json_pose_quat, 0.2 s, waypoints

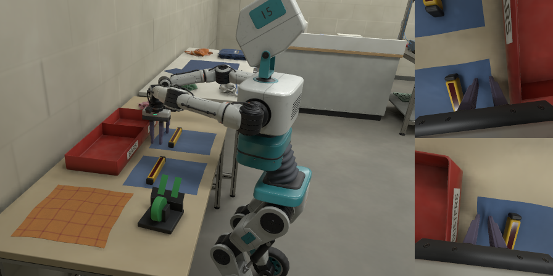R 612 -123 13, 0 0 -100, -96 -27 0, 22. L 576 11 13, 0 0 -100, 96 27 0, 30. Base. Camera -272 1360 770, 36 -84 -42, -91 -41 5
{"right": {"position": [0.612, -0.123, 0.013], "rotation": [0.001, -0.798, 0.603, 0.000], "gripper": 0.022}, "left": {"position": [0.576, 0.011, 0.013], "rotation": [0.002, 0.604, 0.797, 0.000], "gripper": 0.030}, "base": [0.000, 0.000, 0.000]}

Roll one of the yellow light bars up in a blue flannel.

{"right": {"position": [0.610, -0.124, 0.011], "gripper": 0.017}, "left": {"position": [0.574, 0.011, 0.010], "rotation": [0.001, 0.604, 0.797, 0.000], "gripper": 0.025}}
